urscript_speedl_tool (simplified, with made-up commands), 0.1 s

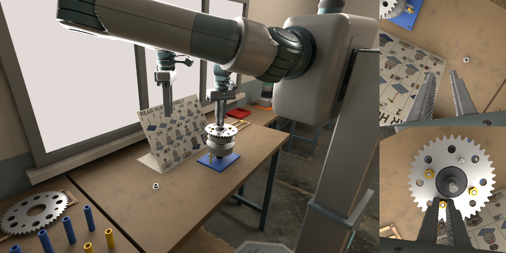R 149 395 962, 1 100 0, -95 1 -31, 13. L -83 282 793, 0 100 0, -12 0 -99, 27. Base. Camera 579, 0 40 92, 100 -1 0

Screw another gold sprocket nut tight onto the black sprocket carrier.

right: speedl(in_tool([0.000, 0.000, 0.000, 0.01, -0.02, 1.65]), a=5)
right: rq_move(255)
left: speedl(in_tool([0.000, 0.000, 0.000, 0.00, 0.00, 0.00]), a=5)
left: rq_move(202)
set_base([0.000, 0.000, 0.00])
